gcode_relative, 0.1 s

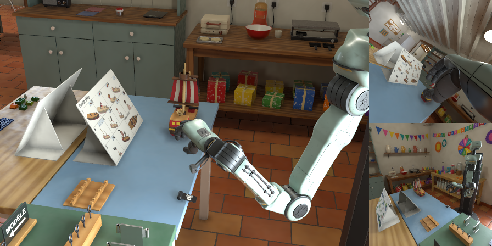R 589 -116 235, 23 -69 -69, 32 -62 72, 28, tips 19 33 149, 31 80 150, 8 79 150, -13 48 80. Base. Camera 740 1159 963, -11 -89 -45, -99 11 1

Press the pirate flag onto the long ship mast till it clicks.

G91 G1 X-15.2 Y5.4 Z-8.1 A-3.4 B-2.4 C-3.5 S28.0
